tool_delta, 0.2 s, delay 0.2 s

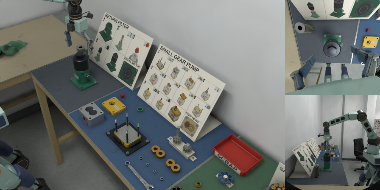R -321 869 1386, -1 100 -1, 83 1 -56, 132. Base. Camera 1080, 0 65 76, 100 0 0

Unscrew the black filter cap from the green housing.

R497497541500500500480
